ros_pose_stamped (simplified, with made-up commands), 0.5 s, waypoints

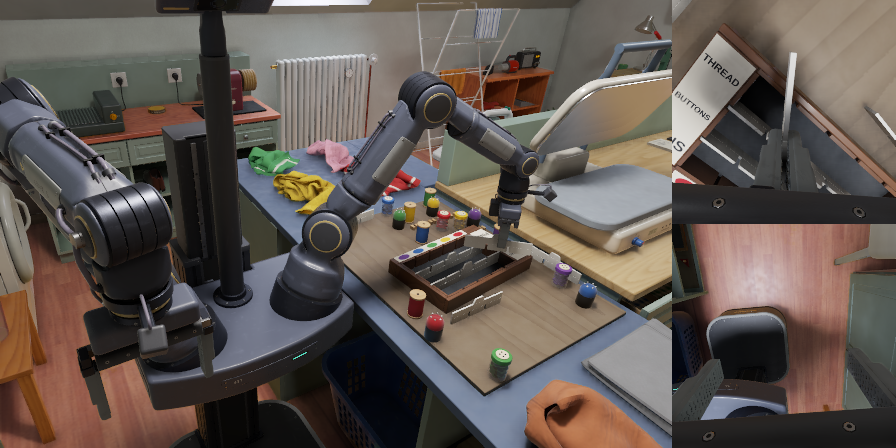R 371 -247 1136, 0 0 -100, 0 -100 0, 110. L 193 643 969, 3 2 -100, 66 -75 0, 4. Base. Camera 813 -304 1598, -71 49 -50, 55 84 4
right_pose: {position: {x: 0.3706, y: -0.2465, z: 1.1362}, orientation: {x: 1.000, y: -0.001, z: 0.000, w: 0.000}}
right_gripper: {position: 0.1100}
left_pose: {position: {x: 0.1929, y: 0.6429, z: 0.9693}, orientation: {x: -0.936, y: -0.352, z: -0.017, w: 0.006}}
left_gripper: {position: 0.0036}
base: {forward: 0.0000, left: 0.0000, turn_left: 0.000}

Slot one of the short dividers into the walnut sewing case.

right_pose: {position: {x: 0.3705, y: -0.2467, z: 1.1362}, orientation: {x: 1.000, y: -0.001, z: 0.000, w: 0.000}}
left_pose: {position: {x: 0.1507, y: 0.6425, z: 0.9641}, orientation: {x: -0.996, y: -0.086, z: -0.028, w: 0.003}}
left_gripper: {position: 0.0000}
base: {forward: 0.0001, left: -0.0001, turn_left: 0.000}
